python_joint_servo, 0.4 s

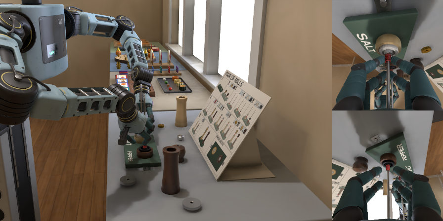R joints 50 58 -77 116 -101 43 62, 413 -73 103, 14 63 -76, -98 22 0, 22, tips 18 -19 131, 19 19 131, -19 19 131, -19 -19 131. L joints 82 56 -120 116 -85 23 53, 389 84 74, 9 -64 -76, 99 13 0, 8, tips 18 13 131, 19 -12 131, -19 -6 128, -19 6 128. Torso joints 753. Base. Camera 606 -1130 542, -10 95 -31, 99 11 1
right.servo_j([0.870, 1.006, -1.344, 2.032, -1.759, 0.752, 1.086])
right.gripper.move(0.022)
right.move_thumb(0.018, -0.019, 0.131)
right.move_index(0.019, 0.019, 0.131)
right.move_middle(-0.019, 0.019, 0.131)
right.move_ring(-0.019, -0.019, 0.131)
left.servo_j([1.435, 0.984, -2.088, 2.017, -1.489, 0.406, 0.922])
left.gripper.move(0.008)
left.move_thumb(0.018, 0.013, 0.131)
left.move_index(0.019, -0.012, 0.131)
left.move_middle(-0.019, -0.006, 0.128)
left.move_ring(-0.019, 0.006, 0.128)
torso.move(0.753)
base.move(0.000, 0.000, 0.000)

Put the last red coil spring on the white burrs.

right.move_thumb(0.018, -0.020, 0.131)
right.move_middle(-0.019, 0.018, 0.131)
left.gripper.move(0.022)
left.move_thumb(0.018, 0.020, 0.131)
left.move_index(0.019, -0.020, 0.130)
left.move_middle(-0.019, -0.016, 0.130)
left.move_ring(-0.019, 0.016, 0.130)
